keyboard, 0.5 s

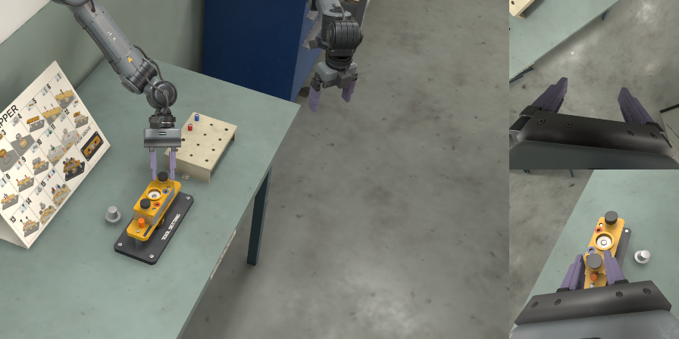R -126 1318 1241, 8 69 -72, -99 0 -11, 36. L 298 1168 1405, 0 100 0, 88 0 47, 94. Base. Camera 1461, 6 72 70, 100 -8 0

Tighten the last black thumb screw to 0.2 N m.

R> d1 r2 s1 i25 e6 j1
